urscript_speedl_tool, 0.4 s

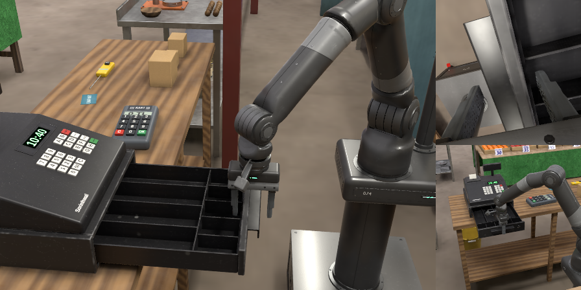R 81 698 904, 0 100 0, -99 0 10, 68. Camera 1620, 0 50 87, 100 0 0

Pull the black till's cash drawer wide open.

speedl(in_tool([0.001, 0.001, -0.085, 0.00, 0.00, 0.00]), a=5)
rq_move(98)
